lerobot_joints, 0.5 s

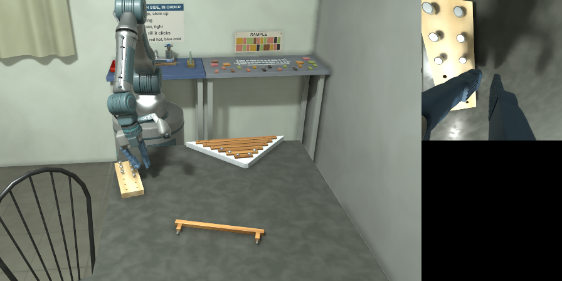R joints 31 26 115 21 42 -22, 470 -190 818, 10 22 -97, 41 88 25, 19. Torso joints 51. Base. Camera 1700 -596 1584, -77 43 -46, 48 88 0
{"j1.pos": 30.7, "j2.pos": 25.6, "j3.pos": 115.2, "j4.pos": 21.4, "j5.pos": 42.5, "j6.pos": -21.8, "grip.pos": 21, "t1.pos": 50.8, "forward.pos": 0.0, "left.pos": 0.0, "turn_left.pos": 0.0}

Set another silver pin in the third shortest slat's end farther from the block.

{"j1.pos": 35.1, "j2.pos": 28.8, "j3.pos": 110.2, "j4.pos": 20.2, "j5.pos": 45.2, "j6.pos": -24.8, "grip.pos": 21, "t1.pos": 50.8, "forward.pos": 0.0, "left.pos": -0.1, "turn_left.pos": 0.0}
